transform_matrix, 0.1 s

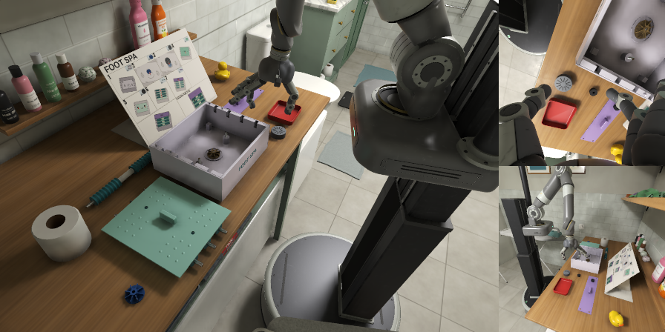R 389 -224 154, 7 1 -100, 99 10 8, 100, tips 0 -68 176, 30 124 157, 0 56 178, -30 124 157. Base. Camera 317 683 731, 10 -71 -69, -98 -19 6
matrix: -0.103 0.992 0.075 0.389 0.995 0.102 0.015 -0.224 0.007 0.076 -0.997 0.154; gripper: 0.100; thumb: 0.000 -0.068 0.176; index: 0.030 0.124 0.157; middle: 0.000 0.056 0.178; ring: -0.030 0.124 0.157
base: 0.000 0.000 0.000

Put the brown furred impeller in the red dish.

matrix: -0.206 0.977 0.061 0.420 0.978 0.206 0.021 -0.195 0.008 0.064 -0.998 0.165; gripper: 0.083; thumb: 0.000 -0.059 0.176; index: 0.030 0.125 0.157; middle: 0.000 0.044 0.174
